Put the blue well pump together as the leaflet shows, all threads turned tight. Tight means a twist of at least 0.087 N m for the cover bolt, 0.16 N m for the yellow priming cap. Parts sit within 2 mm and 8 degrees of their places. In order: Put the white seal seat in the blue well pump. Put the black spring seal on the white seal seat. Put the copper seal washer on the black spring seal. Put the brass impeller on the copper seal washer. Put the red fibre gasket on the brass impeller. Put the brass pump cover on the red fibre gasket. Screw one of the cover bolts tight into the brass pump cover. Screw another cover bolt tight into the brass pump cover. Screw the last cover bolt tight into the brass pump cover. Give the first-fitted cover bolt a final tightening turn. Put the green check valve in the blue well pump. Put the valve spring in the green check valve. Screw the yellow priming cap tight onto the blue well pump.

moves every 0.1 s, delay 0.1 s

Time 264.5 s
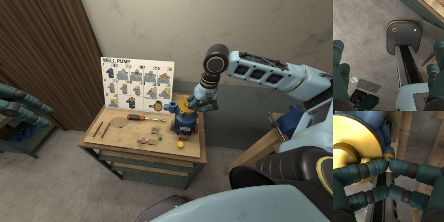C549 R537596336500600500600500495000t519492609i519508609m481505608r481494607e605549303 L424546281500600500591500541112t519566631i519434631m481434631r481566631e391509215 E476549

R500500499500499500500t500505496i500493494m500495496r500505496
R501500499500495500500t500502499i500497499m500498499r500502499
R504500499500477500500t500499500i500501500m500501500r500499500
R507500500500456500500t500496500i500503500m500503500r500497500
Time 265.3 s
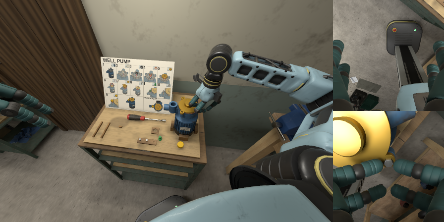C549 R540596337500600500578500563012t519486609i519515609m481512608r481488608e607550300 L424546281500600500591500541112t519566631i519434631m481434631r481566631e391509215 E476549

R507499508500427500500
R504499510500427500500
R502500510500427500500m500501500e497497504 Le500500501
R500500511500427500500
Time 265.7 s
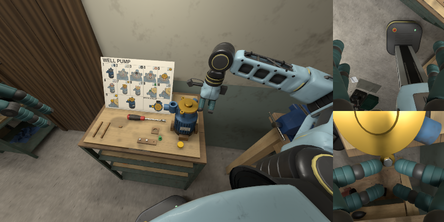C549 R542596340500600500510500599012t519486609i519514609m481513609r481487609e607550301 L424546281500600500591500541112t519566631i519434631m481434631r481566631e391509215 E476549

R498499510500428500500
R496499510500428500500
R493499508501428500500
R491499507501427500500
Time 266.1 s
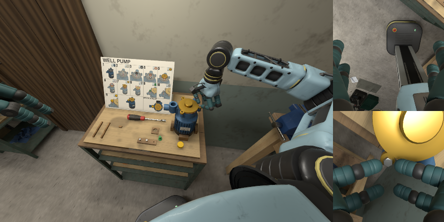C549 R541596343500600500438500578012t519486609i519514609m481514609r481487609e605549303 L424546281500600500591500541112t519566631i519434631m481434631r481566631e391509215 E476549

R490499505501427500500
R490499504500431500500e491497509
R492500502500449500500
hold
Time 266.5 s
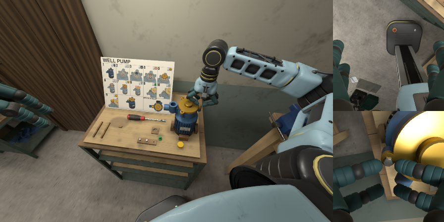C549 R538596345500600500401500517012t519486609i519514609m481514609r481487609e603549305 L424546281500600500591500541112t519566631i519434631m481434631r481566631e391509214 E476549

hold
hold
hold
hold
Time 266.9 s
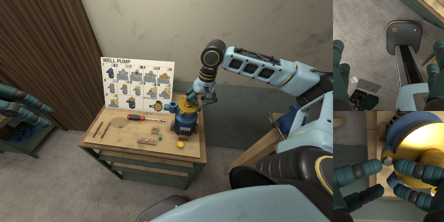C549 R537596345500600500400500506012t519486609i519514609m481514609r481487609e602549306 L424546281500600500591500541112t519566631i519434631m481434631r481566631e391509214 E476549

R500499498500497500500t500505500i500495500m500495500r500505500
R499499498500494500500
Rt500505500i500495500m500495500
R500499499500500500500t500505500i500495500m500495500r500505500
R503500499500520500500t500501500i500495500m500495500r500505500
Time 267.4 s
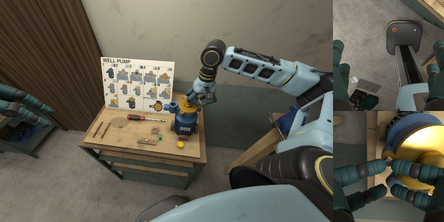C549 R537596345500600500400500501002t519491609i519509609m481509609r481491609e602549306 L424546281500600500591500541112t519566631i519434631m481434631r481566631e391509214 E476549

R507500498500543500500i500499500m500499500r500501500
R509501496500561500500t500503498i500497497m500498498r500502498
R511500494501570500500t500504497i500497497m500497497r500502497
R510500492501573499500i500496497r500503497
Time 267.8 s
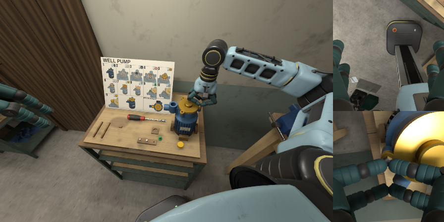C549 R539596345500600500410500543000t519491609i519508609m481507609r481493609e604549304 L424546281500600500591500541112t519566631i519434631m481434631r481566631e391509215 E476549

R508500490500574499500
R506500489500574500500m500497498
R504500487500574500500t500504498i500495497r500503498
R501500487500575500500t500505497i500494496m500496497r500504497
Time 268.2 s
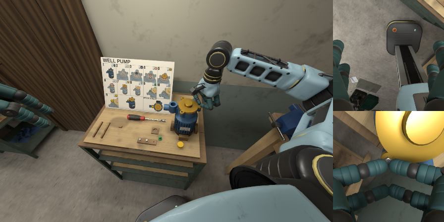C549 R542596342500600500467500594000t519492609i519508609m481506608r481494608e606550301 L424546281500600500591500541112t519566631i519434631m481434631r481566631e391509215 E476549

R499500487500575500500
R496500488500574500500i500493495m500495496r500505496e501498497
R494500488500574500500e500497499
R492500490500574500500t500506496i500491494m500494496r500506496e498496501
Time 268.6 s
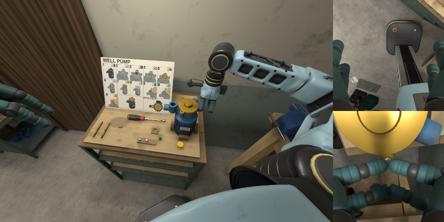C549 R541596339500600500536500593000t519492609i519508609m481506608r481494607e607550300 L424546281500600500591500541112t519566631i519434631m481434631r481566631e391509215 E476549

R490500491500574500500
R489500494500574500500t500507495i500490493m500493495r500507495
R489500496500571500500
R491500498500552500500
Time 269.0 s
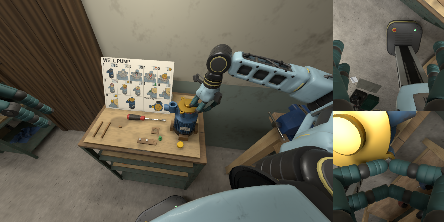C549 R538596336500600500595500531000t519492609i519508609m481506607r481495607e606549302 L424546281500600500591500541112t519566631i519434631m481434631r481566631e391509215 E476549

R495500499500531500500
hold
hold
hold
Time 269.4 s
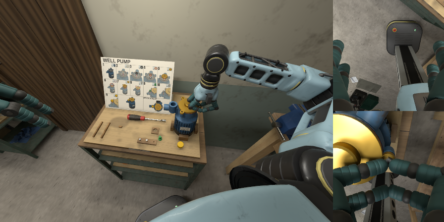C549 R537596336500600500600500495000t519492609i519508609m481506607r481495607e605549303 L424546281500600500591500541112t519566631i519434631m481434631r481566631e391509215 E476549

R500500499
hold
Rt500505496i500492494m500495496r500505496
R500500499500499500500t500502499i500497498m500498499r500502499
R501500499500494500500t500499500i500501500m500501500r500499500
R504500499500476500500t500496500i500504500m500503500r500497500
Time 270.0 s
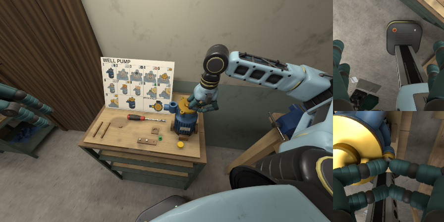C549 R537596336500600500600500496001t519492609i519509609m481506608r481494608e605549302 L424546281500600500591500541112t519566631i519434631m481434631r481566631e391509215 E476549

R507500500500456500500t500494500i500506500m500505500r500495500
R510500502500440500500i500506500m500506500r500494500
R510499504500432500500i500503500m500505501r500495501
R510499506500429500500
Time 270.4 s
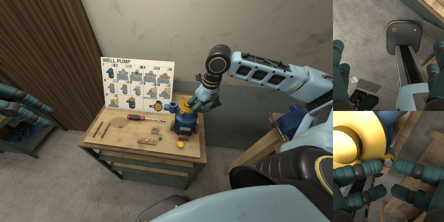C549 R539596336500600500588500547012t519486609i519514609m481512608r481488608e607550301 L424546281500600500591500541112t519566631i519434631m481434631r481566631e391509215 E476549

R508500507500428500500r500498501
R506500509500428500500
R504500509500428500500
R502499510500427500500e496497503
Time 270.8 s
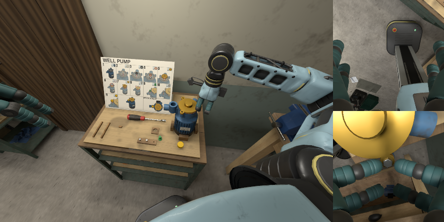C549 R542596339500600500530500595012t519486609i519514609m481513609r481486609e607550300 L424546281500600500591500541112t519566631i519434631m481434631r481566631e391509215 E476549

R500499510500427500500e494496505
R498499510500427500500
R496499510500428500500
R494499509500428500500
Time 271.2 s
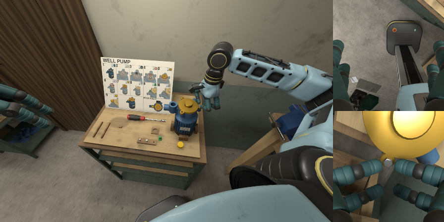C549 R541596343500600500454500589012t519486609i519514609m481513609r481486609e606549302 L424546281500600500591500541112t519566631i519434631m481434631r481566631e391509215 E476549

R492499508501428500500
R490500505501427500500
R489499503501431500500
R492499501500449500500
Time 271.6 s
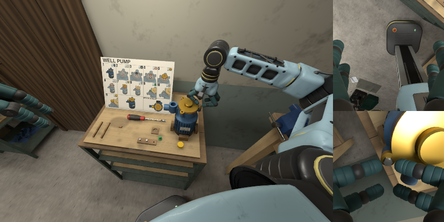C549 R539596345500600500405500531012t519486609i519514609m481513609r481486609e603549305 L424546281500600500591500541112t519566631i519434631m481434631r481566631e391509214 E476549

R495499500500470500500
hold
hold
hold
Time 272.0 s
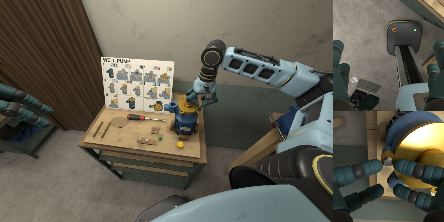C549 R537596345500600500400500505012t519486609i519514609m481513609r481486609e602549306 L424546281500600500591500541112t519566631i519434631m481434631r481566631e391509214 E476549

hold
Rt500505500i500495500m500495500r500505500
R500500499500499500500
Rt500505500i500495500m500495500r500505500
R501500499500503500500t500505500i500495500m500495500r500505500
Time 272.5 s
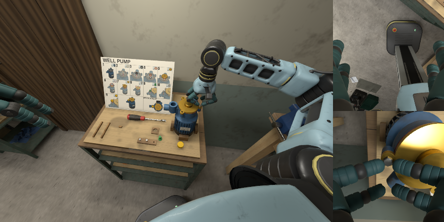C549 R537596345500600500400500505004t519490609i519511609m481510609r481490609e602549306 L424546281500600500591500541112t519566631i519434631m481434631r481566631e391509214 E476549

R504499498500522500500t500500499i500495500m500495500r500505500e502498497
R507500497500543500500t500501499i500499499m500499499r500501499e504497495
R509500495500560499500t500503497i500496496m500498497r500502497
R510500493500568500500t500503498i500497497
